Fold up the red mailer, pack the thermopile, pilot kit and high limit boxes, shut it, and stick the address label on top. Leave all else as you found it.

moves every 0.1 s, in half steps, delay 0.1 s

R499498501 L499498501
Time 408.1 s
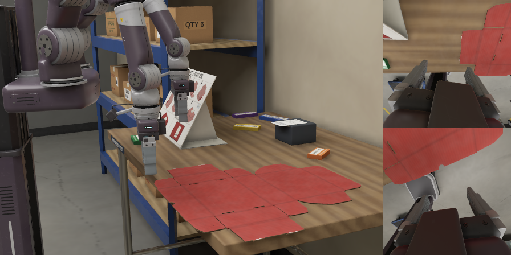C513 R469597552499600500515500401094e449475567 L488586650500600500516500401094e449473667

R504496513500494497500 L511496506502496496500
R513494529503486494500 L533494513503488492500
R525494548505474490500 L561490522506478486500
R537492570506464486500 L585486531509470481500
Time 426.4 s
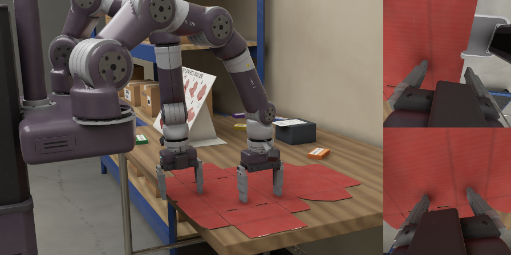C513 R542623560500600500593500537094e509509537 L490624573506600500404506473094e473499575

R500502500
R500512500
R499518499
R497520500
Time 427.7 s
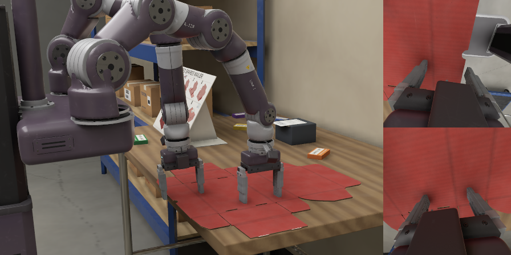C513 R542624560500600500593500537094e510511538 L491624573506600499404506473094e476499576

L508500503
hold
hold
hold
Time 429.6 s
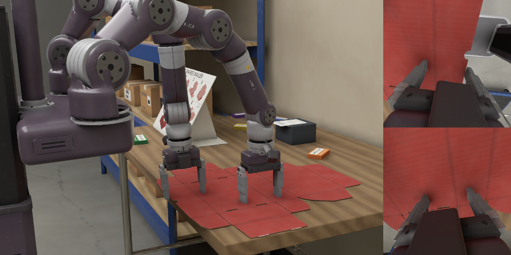C513 R542624560500600500593500537094e510511538 L492624574506600499404506473094e477499576

L514476506e446490512
L515472505
L520464504
L522464504
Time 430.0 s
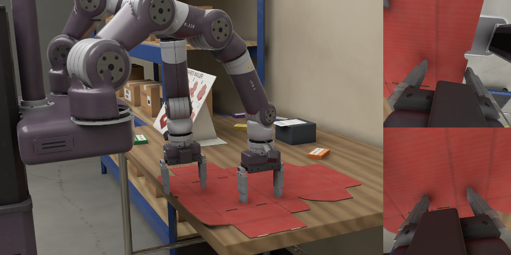C513 R543624560500600500593500536094e510511538 L492619574505600499404505473094e478496576

L524468505
L522474504
L503502497
L482530489
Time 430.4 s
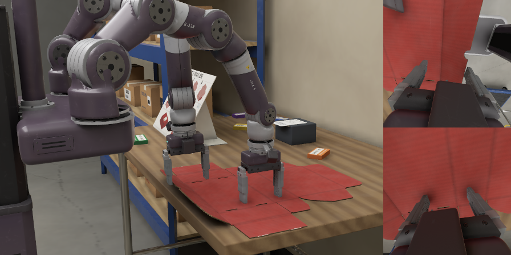C513 R543624560500600500593500536094e510511538 L494614575505600499404505473094e480489577

R496530498 L479542489
L487542495
L504526502e497526500
L515508505e507508505
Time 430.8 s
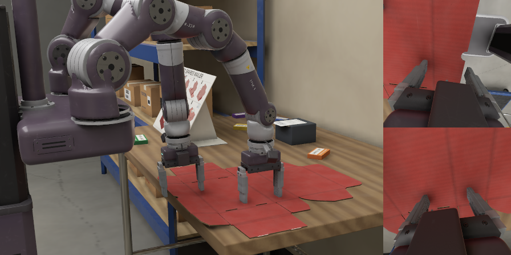C513 R543624560500600500593500536094e510511538 L491623573506600499404506473094e476498576

L515492505e447506513
L510480505
L510470505
L514468506
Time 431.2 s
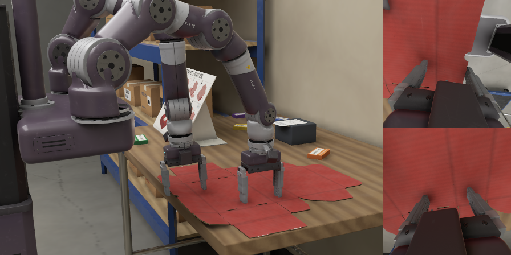C513 R543624560500600500593500536094e510511538 L493620574506600499404506473094e477497576

L517470506
L522470507
L528470510
L534470510
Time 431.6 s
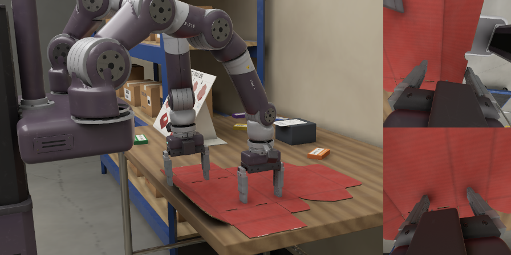C513 R543624560500600500593500536094e510511538 L495614575505600499404505473094e480490577

L540474514501500499500
L547480516
L553488516
L556492517e434524520
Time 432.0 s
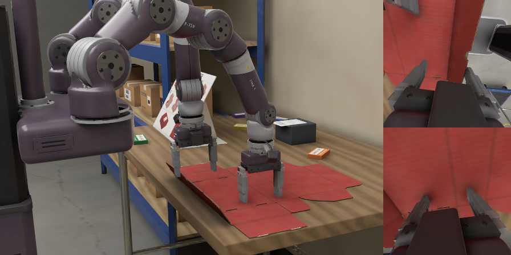C513 R543624560500600500593500536093e510511538 L500609578505600500404505472094e486484579

L559498517e416538520
R496532498 L554504518
L545504505
R496530498 L547504501
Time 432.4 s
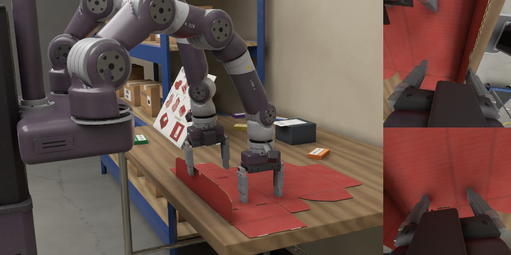C513 R543624560500600500593500536093e510511538 L510610582505600502404506472094e481488582

L545514510499502499500
L539520513
L531522510
L524524508
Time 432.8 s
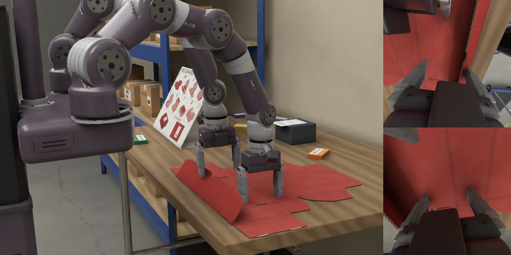C513 R543624560500600499593500536093e510511538 L518613584504600500404504473094e482495584

L517518506
L513514505
L511512503
hold
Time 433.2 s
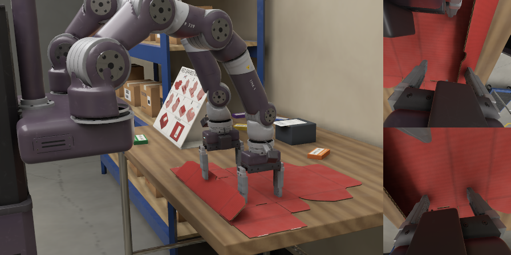C513 R543624560500600500593500536093e510511538 L519614585504600500404503473094e483498585

hold
hold
hold
hold
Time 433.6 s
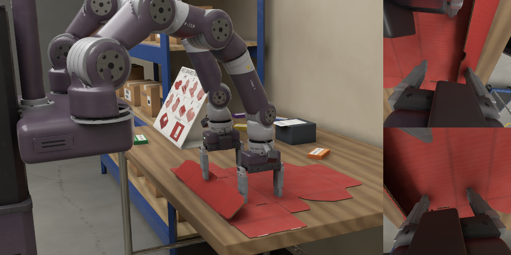C513 R543624560500600499593500536093e510511538 L519615585504600500404504473094e484498585

L490492495500500503500
L469476487500500506500
L447468478500500506500
L435466473
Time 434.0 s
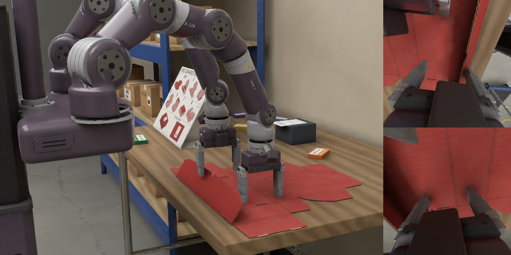C513 R543624560500600499593500536093e510511538 L515611583501600500404501473094e482495584

L432454473
L437446479500496500496
L448462502500478500500
L459486527500456503495
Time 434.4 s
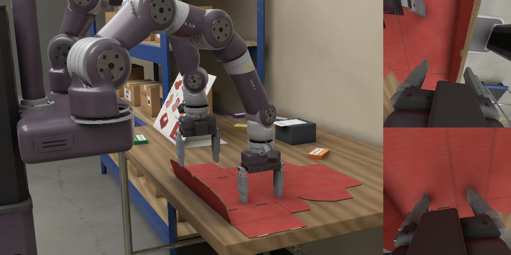C513 R543624560500600499593500536093e510511538 L500601578501600500405502469090e473483580

L464498538500444503500
L464500541499440501495
L463500542499438501500
L463498542501438501496
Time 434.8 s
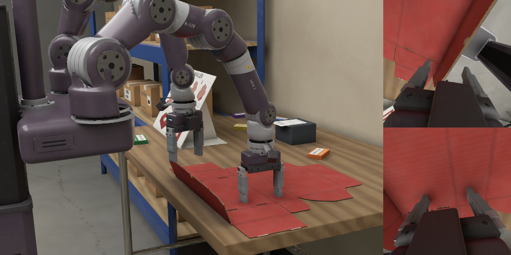C513 R543624560500600499593500536093e510511538 L491600587501600499430500429080e468478586

L464498541501438501500
L464500541501438501495
L464500541501438501500
L464498541500438500495
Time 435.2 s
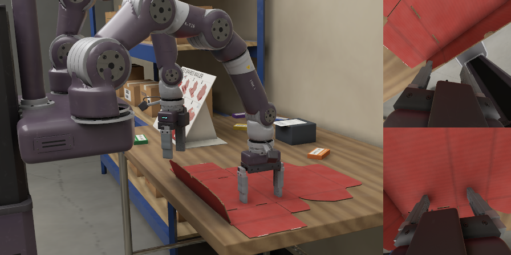C513 R543624560500600499593500536093e510511538 L483600594501600500464500407071e465477591

L464498541499440501500
L464500541500440503495
L464506544501438501500
L466518542501440501500
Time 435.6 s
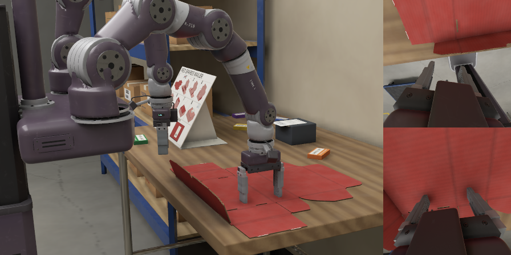C513 R543624560500600499593500536093e510511538 L475600603501600500510499400061e461475598

L474550534501458501500
L485578525501476501500
L495580515500490500500
L500564508
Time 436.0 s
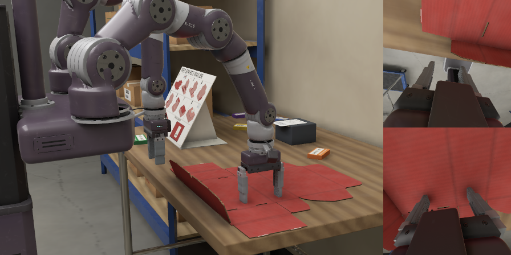C513 R543624560500600499593500536093e510511538 L470612610500600500537500407061e464484606

L503538503
hold
hold
L503500500
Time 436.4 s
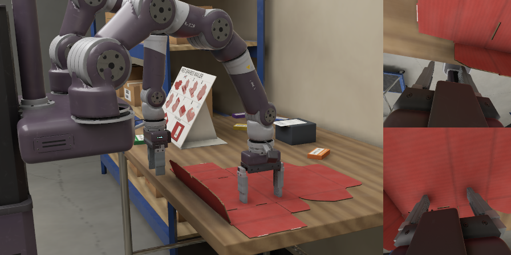C513 R543624560500600499593500536093e510511538 L470618611500600500537500407061e467492609

hold
hold
L506502500
hold
L504502502
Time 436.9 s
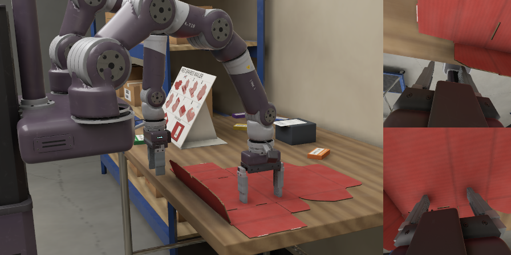C513 R543624560500600499593500536093e510511538 L470618610500600500537500407061e467492609

hold
hold
hold
L530502518e511502509
L557504532
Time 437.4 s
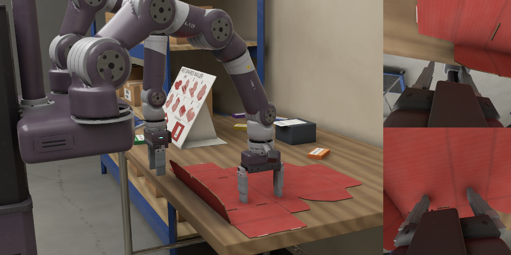C513 R543624560500600499593500536093e510511538 L470619611500600500537500407061e468492609

L567506528
L569506516
L569506502
L570504490
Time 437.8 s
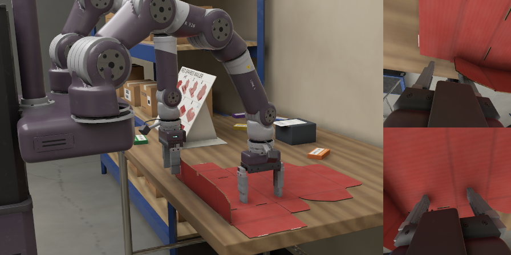C513 R543624560500600499593500536093e510510538 L482620616500600500537500407061e472494611

L568502476
L561502466
L549502455
L538500449
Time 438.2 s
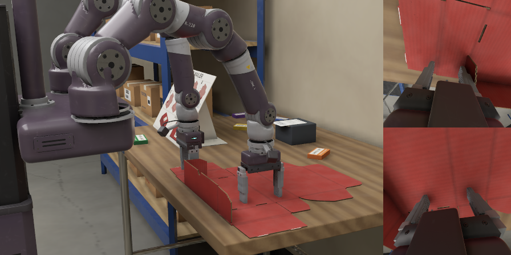C513 R543624560500600499593500536093e510510538 L497620610500600500537500407061e479497603

L521500446
L506500448
L493500454
L486500461
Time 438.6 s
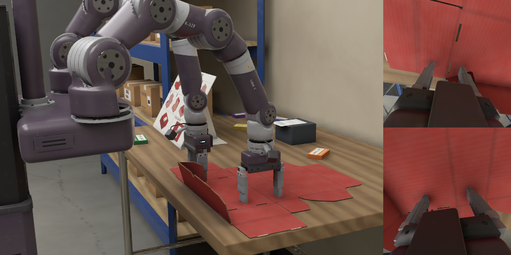C513 R543624560500600499593500536093e510510538 L501620599500600500537500407061e481497595

L488502478
L497502497
L510498523
L519496550
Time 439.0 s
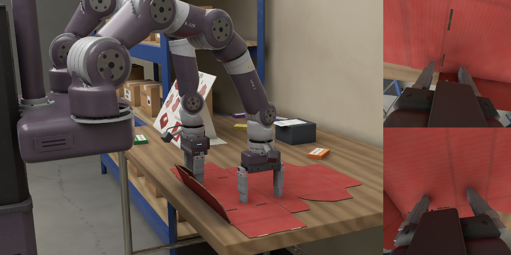C513 R543624560500600499593500536094e510511538 L499620595501600500537500407061e480497593

L524496576
L530494592
L556496582499502501500
L584500564496506501500
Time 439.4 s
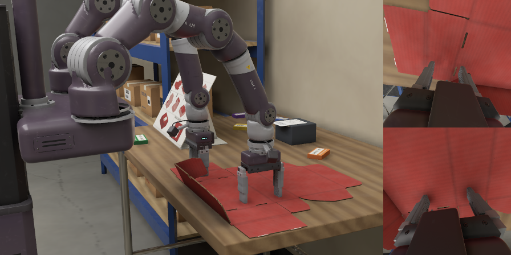C513 R543624560500600499593500536094e510510538 L503619610501600499537499407061e480497603

Re500520500 L597504552494510503500e534542531
L598504548494510503500
L582512542496508501500
L561520528497504500500
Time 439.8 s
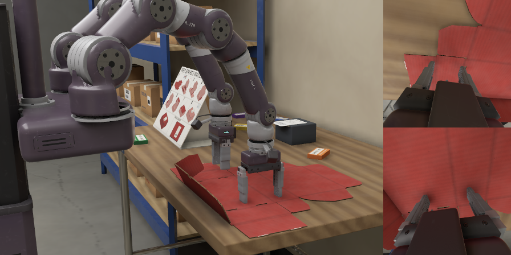C513 R543624560500600500593500536094e510510538 L522619622498600495531495405061e486506611

R496528498 L535526514499502499500
L514526503
L504516499
hold
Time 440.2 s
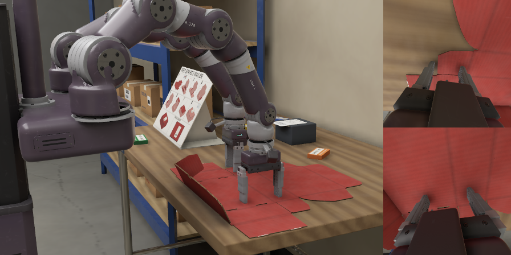C513 R543624560500600499593500536094e510510538 L530623626498600493529494405061e488516613

hold
R496530498 L510504496497498500500
L516500494497496500500
L516500491
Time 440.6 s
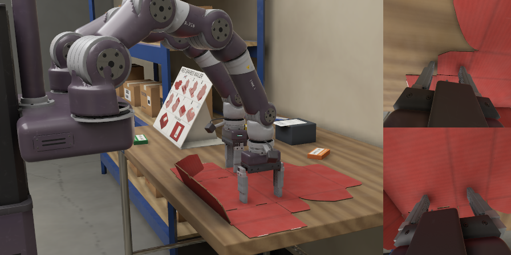C513 R543624560500600499593500536094e510511538 L530623626498600494530495405061e489516613

L509500489
L506496492
L505490493
L505482493
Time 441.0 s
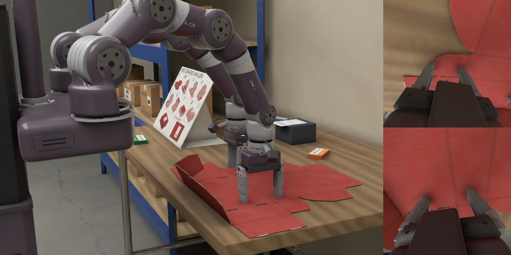C513 R543624560500600499593500536094e510511538 L532623625498600493531494405062e489516612

L506476492
L508470488
L508468485
L509472483
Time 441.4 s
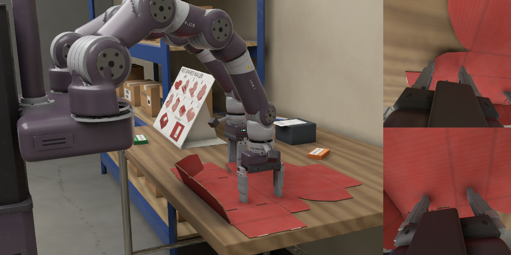C513 R543624560500600499593500536094e510511538 L533617624498600494532494405062e489510611

L509482486
L501508501
L495534518
L493548520
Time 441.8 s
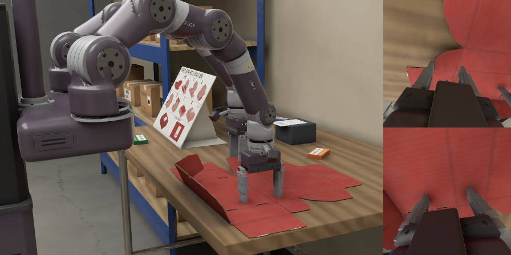C513 R543624560500600499593500536094e510511538 L533615624498600493531494405061e488511611

L497544511
L501526499
L505506490
L507488490
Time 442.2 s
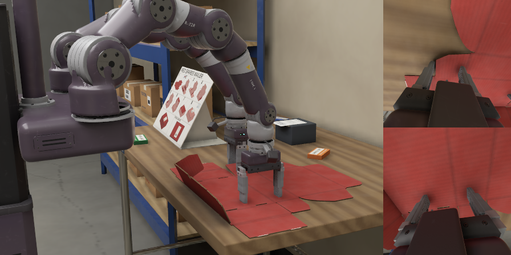C513 R543624560500600499593500536094e510510538 L532622625498600493531494405061e489516612

L506478492
R496528498 L506470489
L508468488
L509466483
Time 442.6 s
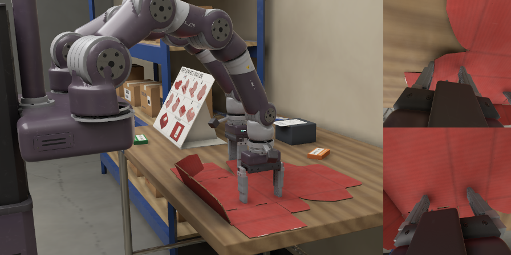C513 R543624560500600499593500536094e510511538 L533618624499600493531494405061e489512611

L512464478
L514466471
L517470465
L517480460
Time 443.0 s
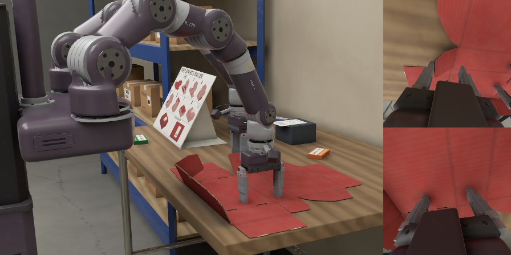C513 R543624560500600499593500536094e510511538 L535611619499600493531494405061e489506608

L520488457
L520496457
L520504457
L520510454
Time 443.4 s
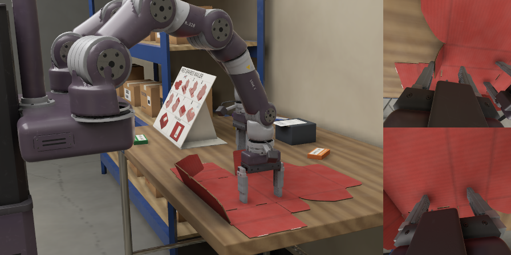C513 R543624560500600499593500536094e510511538 L539607609498600493531494405061e491505601

L520512454500500500500
L520520457
L517528463
L514532471
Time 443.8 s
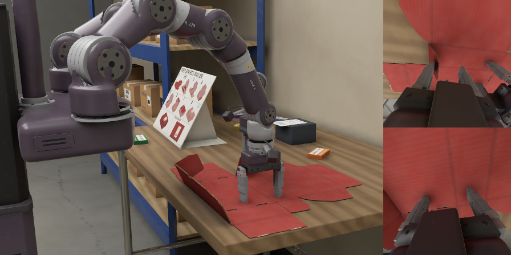C513 R543624560500600499593500536094e510510538 L543610600498600493531494405061e492508596

L511532476
L508530482
L506524489
hold
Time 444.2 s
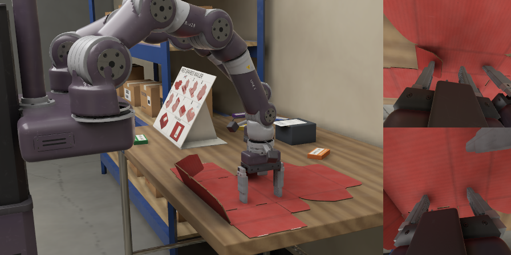C513 R543624560500600499593500536094e510510538 L545617595498600493531494405061e494516593

L503504500
hold
hold
L494482514
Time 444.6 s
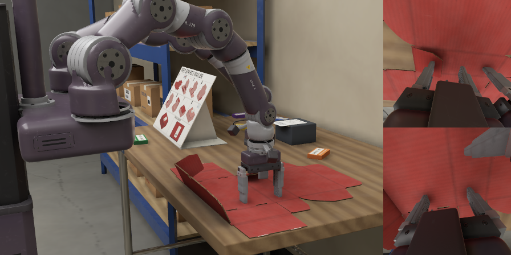C513 R543624560500600499593500536094e510511538 L545618594498600493531494405061e494517593

L483462529499498499500
L459450538500490494500
L432454541502484493500
L411472536500488497500
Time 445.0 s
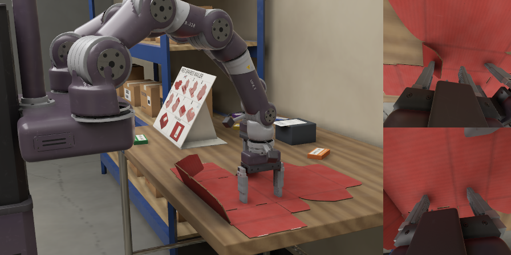C513 R543624560500600499593500536094e510511538 L541611599501600493534493406061e491507596

L404494534
L416512553
L430522578
R496530498 L438526589
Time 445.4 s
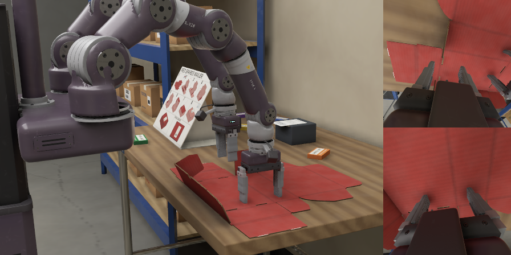C513 R543624560500600499593500536094e510511538 L522609608504600493539492408061e483494602

L439526591
L436528584501506504500
L428532572501512507500
L438534554501512507500
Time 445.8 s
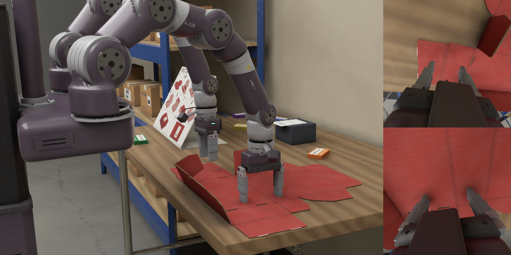C513 R543624560500600499593500536094e510511538 L508614627502600493537492407061e478497616

L456536538501508504500
L477536519501506504500
L496530504
L501518499501500501500
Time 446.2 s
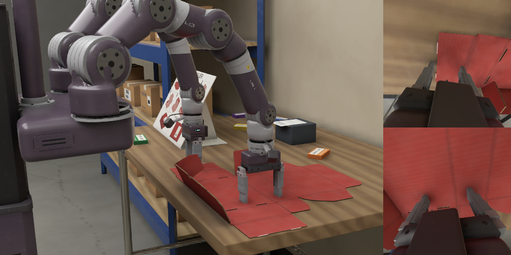C513 R543624560500600499593500536094e510511538 L498622635498600492531493405061e475503623

hold
hold
L507502499500502500500
L513500499500504500500
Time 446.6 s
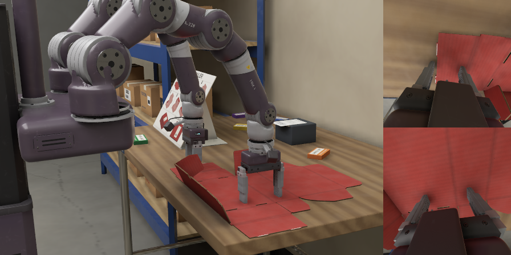C513 R543624560500600499593500536094e510511538 L498623635499600493531494405061e475503623

L514502495
L510500491
L507496490
L507490490
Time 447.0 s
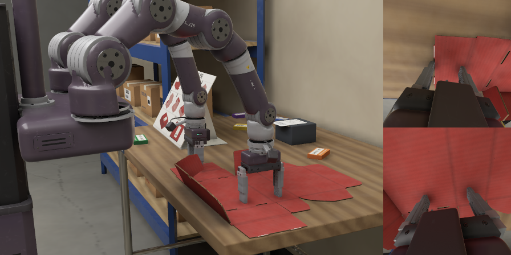C513 R543624560500600499593500536094e510511538 L499623634498600494529495405062e476504622

L507482490
L508476488
L509472486
L511470482
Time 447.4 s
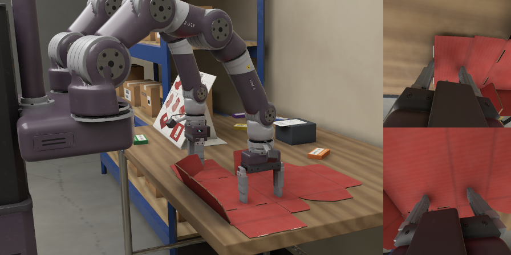C513 R543624560500600499593500536094e510511538 L500620634498600494530495405063e476500621

L514468477
L514472477497504500497
L504502499
L495536524
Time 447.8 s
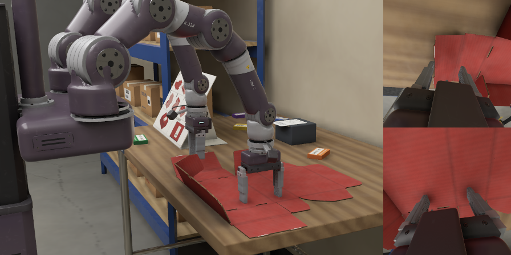C513 R543624560500600499593500536094e510511538 L501612631498600495530496405061e475494618

L492554527
L495550515
L501530501499500499500
L506506492
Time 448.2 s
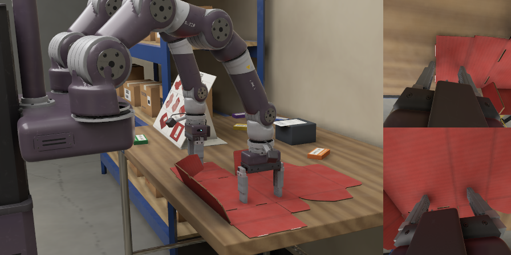C513 R543624560500600499593500536094e510511538 L499622635498600493529494404060e476502622

L506484489
L506472489
L508464482
L511460476
